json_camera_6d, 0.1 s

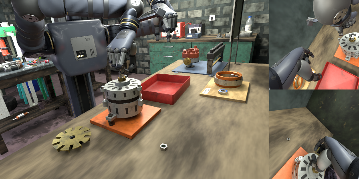R -21 -51 541, 9 93 36, -44 36 -82, 5, tips 17 32 107, 18 62 108, 6 44 74, -10 40 66, -21 39 60. L 114 -207 681, 9 92 37, -40 -31 86, 45, tips 15 -6 125, 15 -87 125, 6 -44 74, -10 -40 66, -21 -39 60. Camera 345, -9 -92 -37
{"right": {"position": [-0.021, -0.051, 0.541], "rotation": [0.893, 0.086, -0.441, -0.440, 0.365, -0.821], "gripper": 0.005, "thumb": [0.017, 0.032, 0.107], "index": [0.018, 0.062, 0.108], "middle": [0.006, 0.044, 0.074], "ring": [-0.010, 0.040, 0.066], "little": [-0.021, 0.039, 0.060]}, "left": {"position": [0.114, -0.207, 0.681], "rotation": [-0.913, 0.226, -0.341, -0.399, -0.310, 0.863], "gripper": 0.045, "thumb": [0.015, -0.006, 0.125], "index": [0.015, -0.087, 0.125], "middle": [0.006, -0.044, 0.074], "ring": [-0.010, -0.040, 0.066], "little": [-0.021, -0.039, 0.060]}}

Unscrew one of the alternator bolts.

{"right": {"position": [-0.003, -0.051, 0.548], "rotation": [0.852, 0.119, -0.510, -0.515, 0.364, -0.776], "gripper": 0.005, "thumb": [0.017, 0.033, 0.107], "index": [0.018, 0.062, 0.108], "middle": [0.006, 0.044, 0.075], "ring": [-0.010, 0.041, 0.066], "little": [-0.021, 0.039, 0.060]}, "left": {"position": [0.115, -0.207, 0.681], "rotation": [-0.913, 0.226, -0.341, -0.399, -0.310, 0.863], "gripper": 0.045, "thumb": [0.015, -0.006, 0.125], "index": [0.015, -0.088, 0.125], "middle": [0.006, -0.044, 0.074], "ring": [-0.010, -0.041, 0.066], "little": [-0.021, -0.039, 0.060]}}
